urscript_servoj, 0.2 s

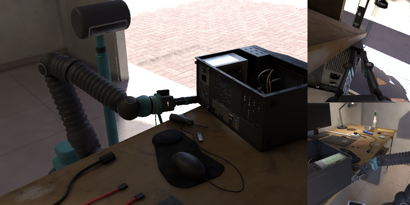R joints -14 -27 135 94 58 50, 342 277 16, 29 95 -10, -89 23 -38, 7. Torso joints 91. Camera 1111 -455 546, -72 53 -45, 61 79 -6
servoj([-0.2523, -0.4791, 2.3599, 1.6458, 1.0190, 0.8720])
rq_move(235)
set_torso([0.091])

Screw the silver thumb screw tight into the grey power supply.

servoj([-0.2279, -0.4558, 2.3401, 1.6184, 1.0805, 1.2788])
rq_move(254)
